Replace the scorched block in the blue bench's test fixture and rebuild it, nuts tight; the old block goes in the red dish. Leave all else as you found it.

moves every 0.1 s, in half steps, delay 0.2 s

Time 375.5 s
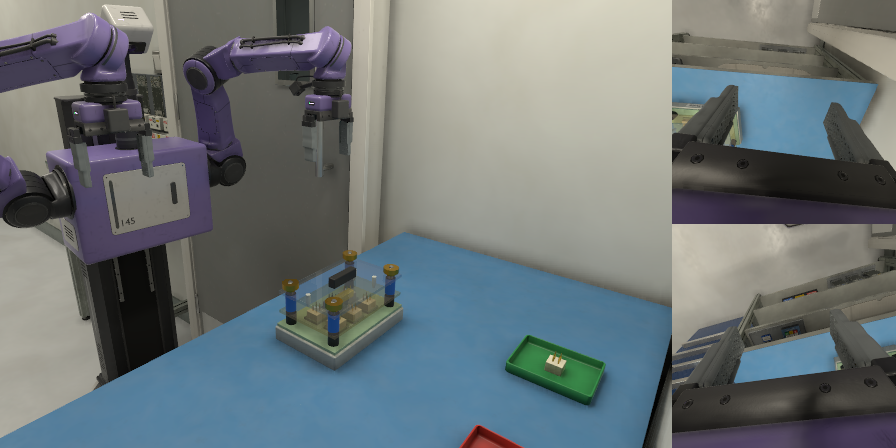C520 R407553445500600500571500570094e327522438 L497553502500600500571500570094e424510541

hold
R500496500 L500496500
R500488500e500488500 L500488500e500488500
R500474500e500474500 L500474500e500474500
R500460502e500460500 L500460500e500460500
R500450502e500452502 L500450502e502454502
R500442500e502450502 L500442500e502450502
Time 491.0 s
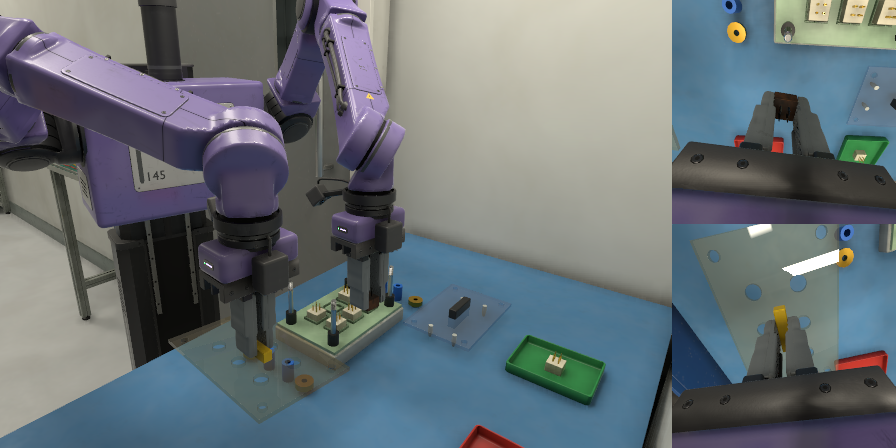C520 R479578361500600500572500570011e402498380 L515581391502600494575502566023e497482463

L577500399477514487500
L577504399477514487500
L576510401475516484500
L572530406473518482500
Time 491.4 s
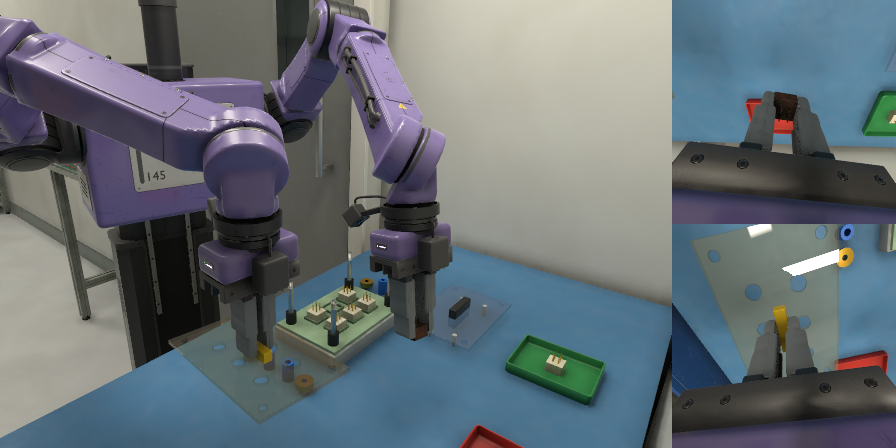C520 R479578361500600500572500570011e402498380 L529581372509598482581504559023e502493456

L563552416473518480500
L548574435473518480500
L531584454475516480500
L518574475481512485500
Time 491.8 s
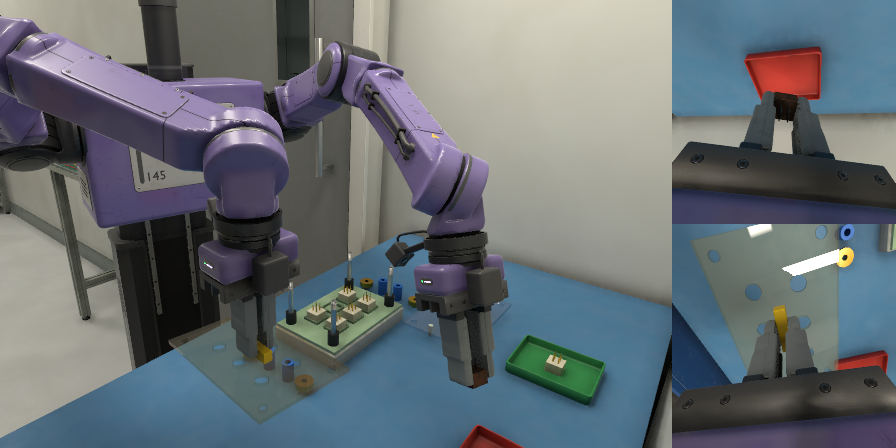C520 R479578361500600500572500570011e402498380 L542586355515593466587504549023e507510450

L507554488487508489500
L502528496
hold
hold
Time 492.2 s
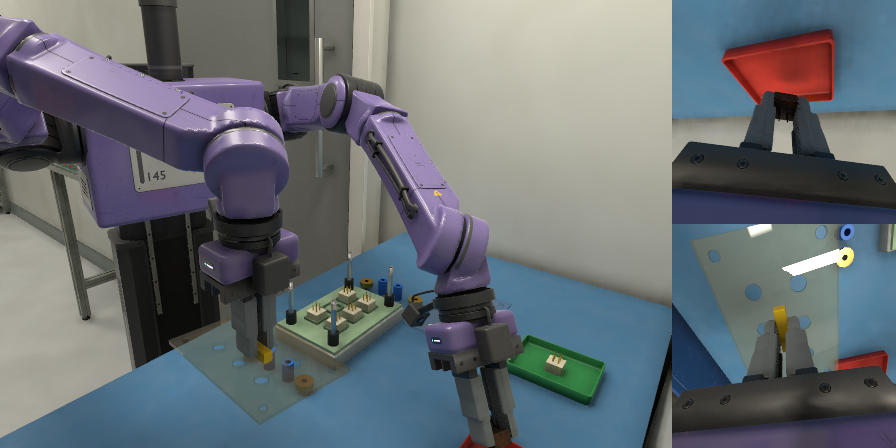C520 R479578361500600500572500570011e402498380 L547600349521586454591501542023e508520447

hold
L498512500
L498522500
L498532502
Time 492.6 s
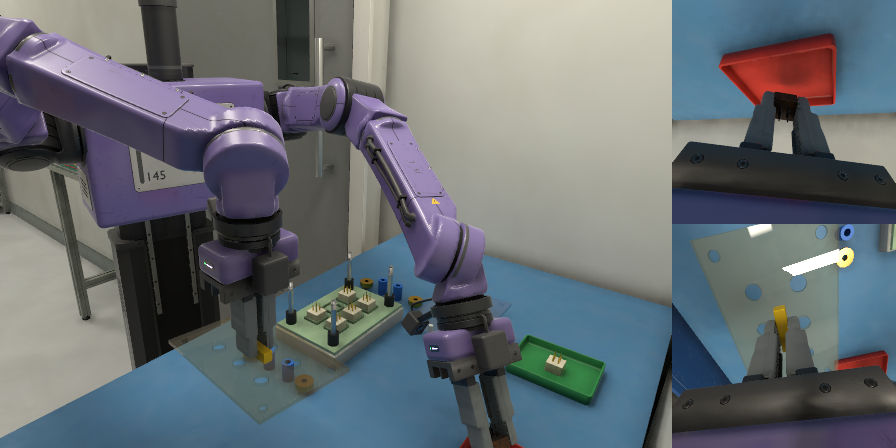C520 R479578361500600500572500570011e402498380 L547601349521585452591500541023e508521447

L500532500
L500530500
L500524500
hold
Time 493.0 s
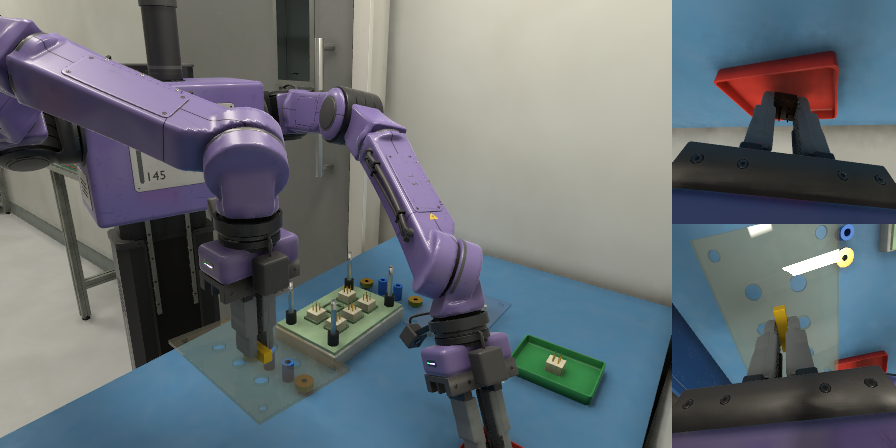C520 R479578361500600500572500570011e402498380 L547607349521585452591500541023e507524447

hold
hold
L500500500500500498515
L500500500
hold
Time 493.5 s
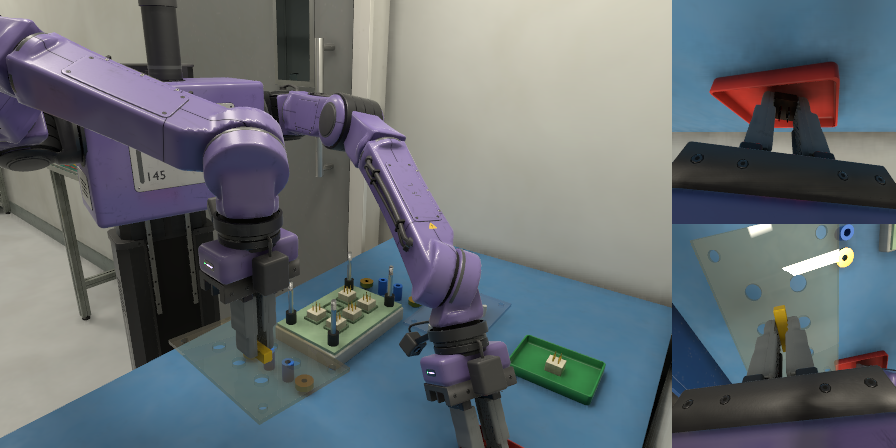C520 R479578361500600500572500570011e402498380 L547609349521585452591500541023e507527446

hold
L500498502
L500484502
L500464502500498502500
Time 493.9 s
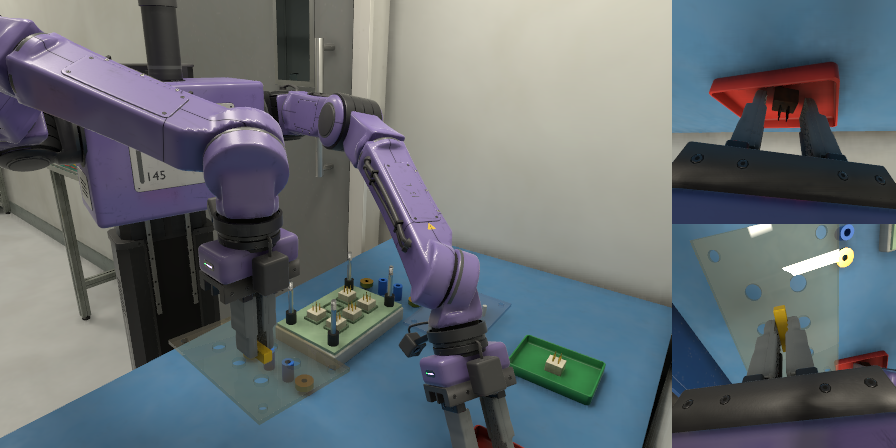C520 R479578361500600500572500570011e402498380 L547610349522585452591499541038e507527446

L506442506504496504500
L513436517508490506500
L537450544509484509500
L562474572513480513500
